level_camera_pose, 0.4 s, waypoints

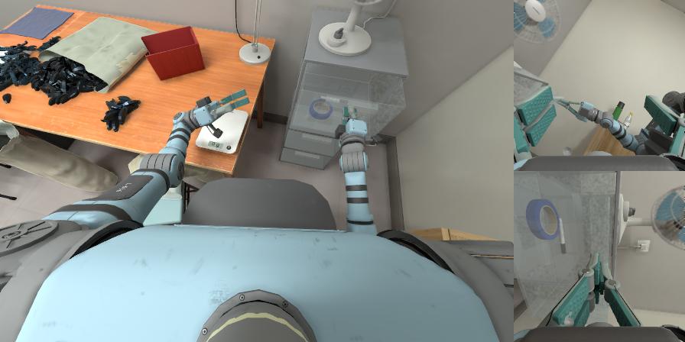R 330 468 439, 24 13 96, 3 -99 13, 0. L -49 382 395, 89 -45 -1, -26 -49 -83, 120. Camera 655, 0 92 40, 100 0 0
R583617360524513596503401513000 L488595349589455499474451417120

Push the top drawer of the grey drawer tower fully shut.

R588617380524514596504401513000 L488595349589454499474451417120
